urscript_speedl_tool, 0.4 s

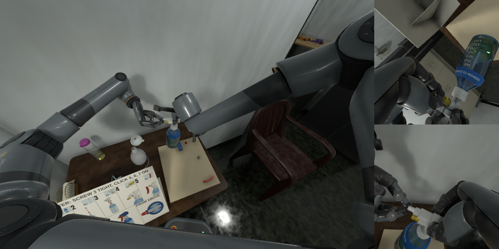R -58 432 407, -25 97 4, 8 -2 100, 12, tips 17 32 124, 25 60 125, 6 61 124, -13 54 121. L -127 435 409, 98 16 -7, 15 -53 84, 0, tips 17 -41 123, 24 -52 125, 6 -50 124, -13 -40 63. Base. Head 6 49. Camera 803, 0 75 66, 100 0 0

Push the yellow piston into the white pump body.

speedl(in_tool([0.000, 0.000, 0.000, 0.00, 0.00, 0.00]), a=5) # right
rq_move(255) # right
set_thumb([0.000, 0.000, 0.000]) # right
set_index([0.000, 0.000, 0.000]) # right
set_middle([0.000, 0.000, 0.000]) # right
set_ring([0.000, 0.000, 0.000]) # right
speedl(in_tool([0.010, -0.001, 0.019, 0.00, 0.00, 0.00]), a=5) # left
rq_move(255) # left
set_thumb([0.000, 0.000, 0.000]) # left
set_index([0.000, 0.003, -0.001]) # left
set_middle([0.000, 0.000, 0.000]) # left
set_ring([0.000, -0.002, -0.002]) # left
set_base([0.000, 0.000, 0.000])
set_head([0.00, 0.00])
